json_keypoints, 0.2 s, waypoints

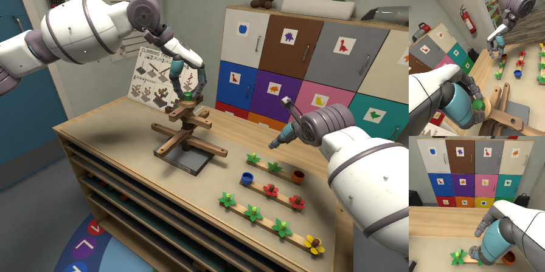R 899 -243 153, 14 47 -87, 96 -29 -1, 13, tips 21 35 153, 23 81 155, 9 55 93. L 822 72 279, 0 1 -100, -68 73 1, 23, tips 22 -35 153, 34 -79 154, 9 -79 155. Base. Camera 277 -255 572, 73 34 -59, 46 -88 7
{"right": {"points": [881.8, -300.1, 256.9, 882.8, -238.3, 152.7, 914.3, -248.0, 152.5], "thumb": [21.3, 34.7, 153.1], "index": [23.2, 81.4, 154.8], "middle": [8.7, 54.6, 93.1]}, "left": {"points": [821.9, 70.5, 399.1, 806.9, 87.4, 279.3, 836.5, 55.8, 279.0], "thumb": [22.1, -35.4, 152.8], "index": [33.5, -79.3, 154.2], "middle": [9.3, -78.8, 154.7]}, "base": [0.0, 0.0, 0.000]}

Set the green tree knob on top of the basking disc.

{"right": {"points": [881.6, -300.5, 256.7, 882.6, -238.6, 152.6, 913.9, -248.3, 152.3], "thumb": [21.3, 34.9, 153.1], "index": [23.1, 81.7, 154.9], "middle": [9.1, 54.6, 92.7]}, "left": {"points": [821.7, 69.5, 399.2, 816.5, 83.0, 279.2, 826.3, 56.5, 279.1], "thumb": [22.6, -46.3, 150.3], "index": [33.1, -74.2, 152.9], "middle": [8.6, -71.9, 152.2]}, "base": [0.0, -0.1, 0.000]}
